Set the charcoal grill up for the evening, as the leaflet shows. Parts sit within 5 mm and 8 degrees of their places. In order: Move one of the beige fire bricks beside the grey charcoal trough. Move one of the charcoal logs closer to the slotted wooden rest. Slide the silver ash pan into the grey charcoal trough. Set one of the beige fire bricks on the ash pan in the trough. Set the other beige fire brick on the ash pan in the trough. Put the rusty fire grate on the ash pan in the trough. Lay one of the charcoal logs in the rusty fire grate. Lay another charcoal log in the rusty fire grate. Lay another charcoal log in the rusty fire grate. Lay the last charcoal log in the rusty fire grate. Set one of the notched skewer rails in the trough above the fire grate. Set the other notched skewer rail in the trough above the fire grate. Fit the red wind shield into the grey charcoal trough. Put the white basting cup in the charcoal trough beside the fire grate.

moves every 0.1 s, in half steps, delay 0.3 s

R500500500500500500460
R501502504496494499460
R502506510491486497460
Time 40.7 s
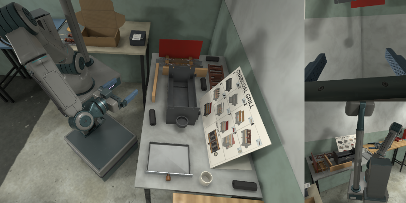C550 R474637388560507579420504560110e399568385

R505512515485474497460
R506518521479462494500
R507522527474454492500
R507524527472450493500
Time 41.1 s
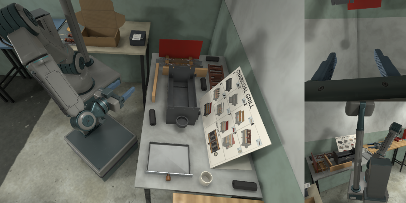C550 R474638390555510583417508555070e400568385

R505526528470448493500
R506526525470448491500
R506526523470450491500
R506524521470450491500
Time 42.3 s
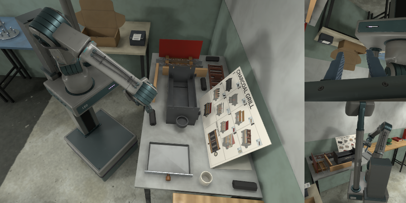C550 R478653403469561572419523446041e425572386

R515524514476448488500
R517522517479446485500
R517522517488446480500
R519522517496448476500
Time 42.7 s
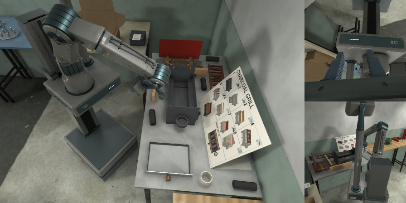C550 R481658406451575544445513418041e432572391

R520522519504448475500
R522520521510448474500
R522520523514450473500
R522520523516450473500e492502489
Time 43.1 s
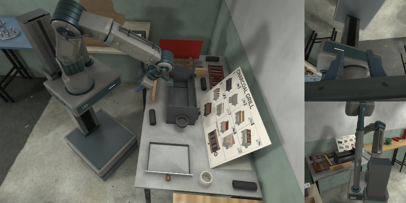C550 R485662410451585520481511403041e436571396

R520520523516450473500
R523520524516450473500
R523520524516450473500
R523520524516450475500
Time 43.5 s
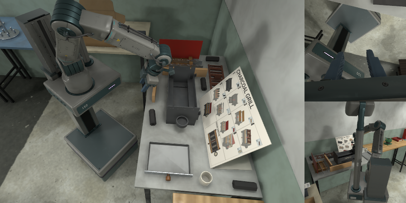C550 R489667414462592512520520404041e436570396

R523518524516450475500
R523518526516450473500
R523518526516450473500
R521518527516450473500e496522464
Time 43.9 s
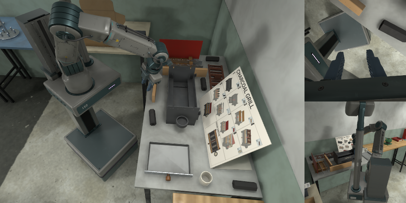C550 R494671419475596511555523420041e434571394

R523518526516450473500
R523518526516450473500
R521516527516452475500
R519516527514456477500
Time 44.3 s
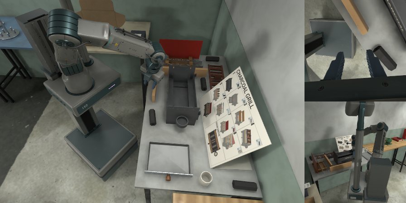C550 R499675425490598515583517447041e433574389

R516512522513464480500
R511508514508474486500
R505504507505486493500
hold
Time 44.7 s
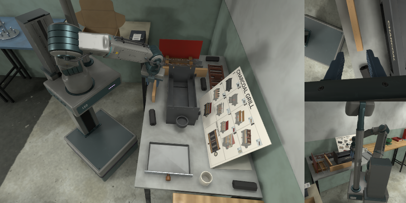C550 R503678430500597523598505479041e434580381

hold
R500502502
R501510520502500500500
R504522546506500499500
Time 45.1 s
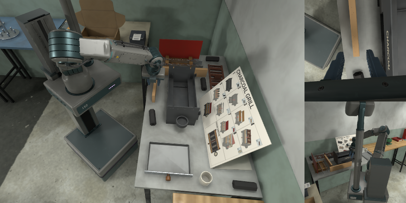C550 R504679431503597526599501488041e434583378

R507536576510500498500
R511546598512500500500
R510550606512500500500
R511548598512500500500
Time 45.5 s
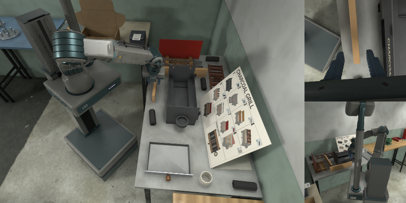C550 R505682437503596528599500488041e437584378

R507536574510500498500
R504522548e533518516
R502510524
hold
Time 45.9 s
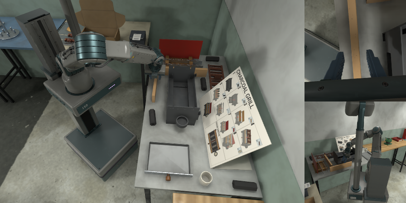C550 R507692457503593536599501488041e451589384

hold
hold
hold
R499514508502500500500
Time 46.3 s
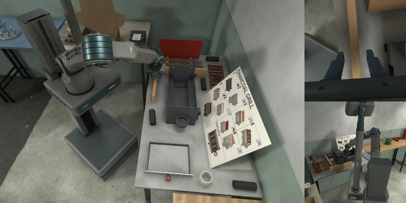C550 R508694462504593537599501488041e455592386

R501526516502500502500
R501532516
R502530510
R499524504
R498516502
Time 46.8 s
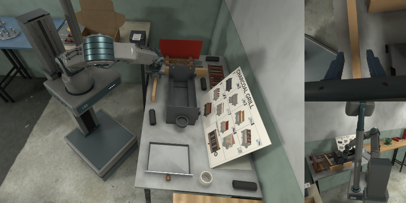C550 R508696463503592538599501488041e457593387

R500508502
hold
hold
R500500498500500500460
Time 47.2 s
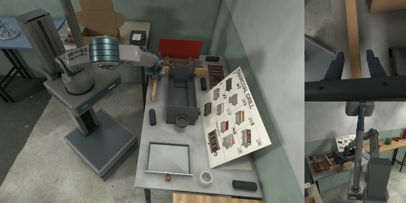C550 R508701465503592538599502488041e460595388

hold
hold
hold
hold
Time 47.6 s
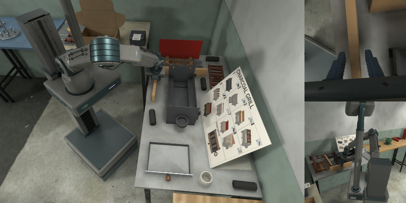C550 R508702465503592538599501488020e461596388

hold
R494480499
R487458498500502500500
R474426490500506498500
R461402476500512500500
R462394448500526500500
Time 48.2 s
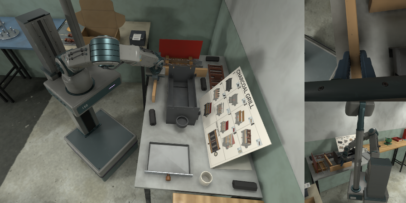C550 R508701465503592538599502488017e460595388

R474400419500538500500
R490416394500548500500
R501430380500556500500e381458484
R508440373500560500500e391464495
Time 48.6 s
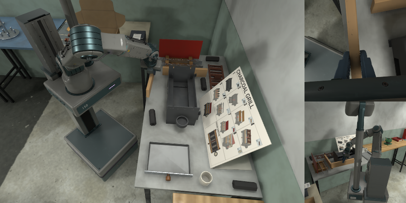C550 R501684460507592538598501479017e444582386

R510442370500560500500
R510442370500558500500
R509444368500560500500
R509446368500560500500
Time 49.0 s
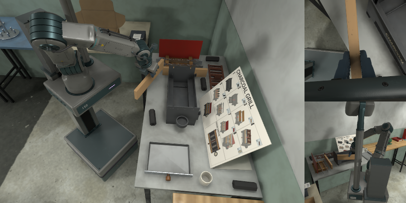C550 R500669437520592532583501444017e420572383

R509444368500560500500
R509446368500558500500
R509452366498560500500
R515472367498560500500
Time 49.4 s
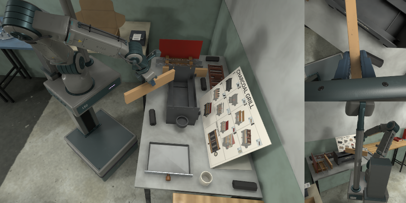C550 R502659410532592521553502415017e405566388

R525498374500556500500
R539544400500544500500
R548586429500530500500e570540449
R553614464498516500500e581550443
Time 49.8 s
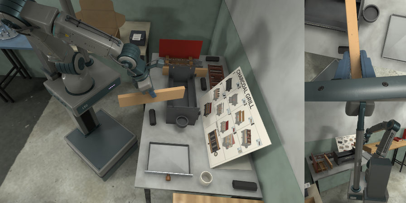C550 R504650383537593506513501401017e402562394

R551624487e584556449
R549628500e588558458
R547626504e589562466
R543616505
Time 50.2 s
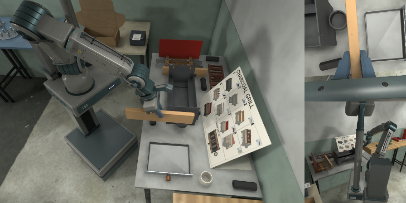C550 R512664367537593497488501401017e414569386

R537598504
R525570504
R513546504500498502500
R505526505
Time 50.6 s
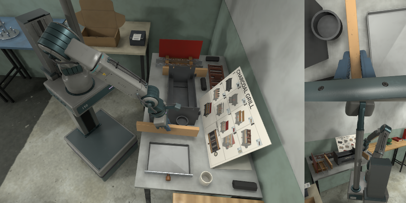C550 R522690366538593496488501401017e432581379

R501522504500498500511
R499514504
R499508504500500502500
R498502502
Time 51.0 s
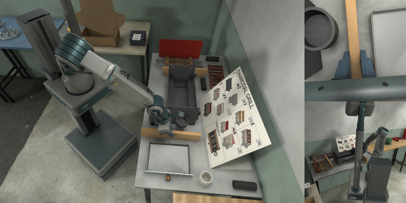C550 R526701366537593496488501401018e440588377

hold
hold
hold
hold
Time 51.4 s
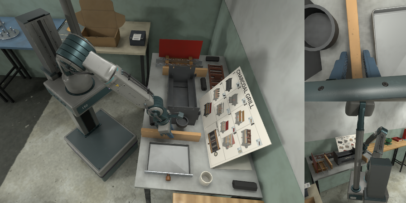C550 R526703366538593496488501401028e441588377

R496478499
R488456500500502500500
R459436509502510502500
R433436522505520505526
R431454534508534509500
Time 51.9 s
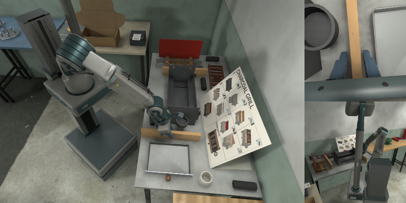C550 R525702366537593496488501401028e440588377

R445482544510546510500
R460502550512552512500
R466508549513554514500
R466510547513556514500
